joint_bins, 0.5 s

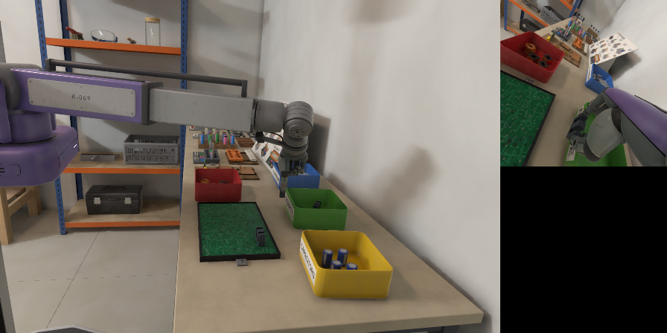R joints 22 88 217 37 -88 -90, 724 -155 110, -1 0 -100, 39 92 -1, 14, tips 15 23 122, 16 73 123, 7 31 71, -8 28 65, -17 31 56. Torso joints 687. Base. Camera 372 -958 417, 28 92 -28, 96 -28 6

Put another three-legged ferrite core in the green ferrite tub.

110 119 164 123 179 182 0 128 128 128 128 128 128 128 129 127 128 128 128 128 128 128 128 128 128 128
